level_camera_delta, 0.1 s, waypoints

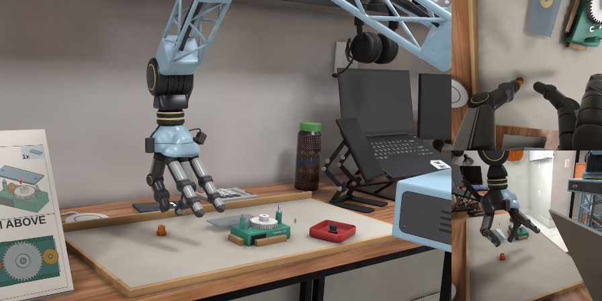R -102 333 1263, 5 100 -1, 70 -5 -72, 26, tips 0 -25 176, 30 122 160, 0 24 178, -30 123 158. Base. Camera 422, 1 16 99, 100 -5 0

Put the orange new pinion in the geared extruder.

R483509499498505502501t500499500i500505496m500500500r500503497 B500500500
